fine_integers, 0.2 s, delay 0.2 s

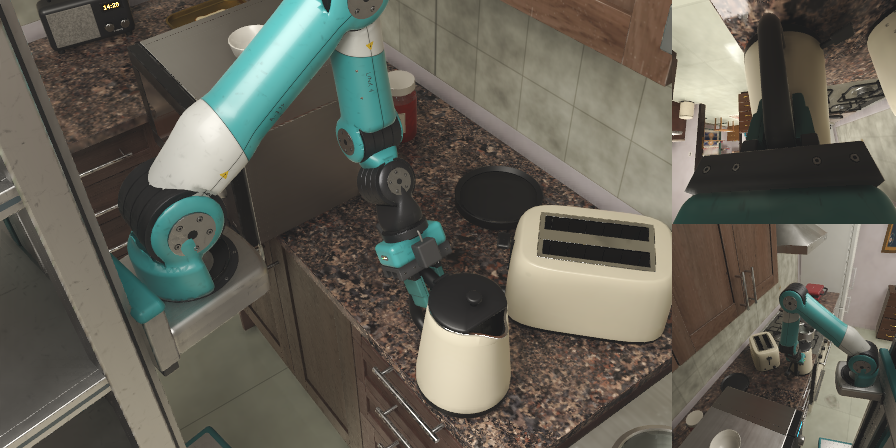R 517 -291 130, -8 -54 -84, 99 -15 0, 22. Camera -61 -791 1014, 46 56 -69, 72 -69 -8
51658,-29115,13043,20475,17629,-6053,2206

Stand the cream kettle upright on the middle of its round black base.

51674,-29166,13977,20517,17615,-6075,0
